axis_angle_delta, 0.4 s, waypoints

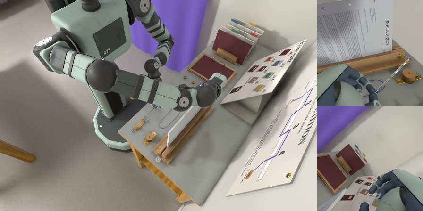R 566 127 1044, -1 34 -94, -7 94 34, 11, tips 14 23 91, 14 56 92, 5 36 62, -9 34 56. L 375 -9 840, 6 -62 -78, -98 -20 8, 0, tips 14 -32 90, 16 -42 92, 5 -37 54, -9 -36 48. Base. Camera 678 -333 1620, -33 38 -86, 75 66 0

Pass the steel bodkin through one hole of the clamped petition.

right position: 0.0 -0.1 0.0; gripper: 1.1; thumb: 0.0 0.0 0.0; index: 0.0 0.0 0.0; middle: 0.0 0.0 0.0; ring: 0.0 0.0 0.0
left position: 0.8 1.7 0.9; rotation: -0.72 0.56 0.40 9.0; thumb: 0.3 -1.2 -0.7; index: 0.3 1.1 -0.8; middle: 0.0 0.0 -0.1; ring: 0.0 -0.1 -0.1
base: 0.0 0.0 0.0
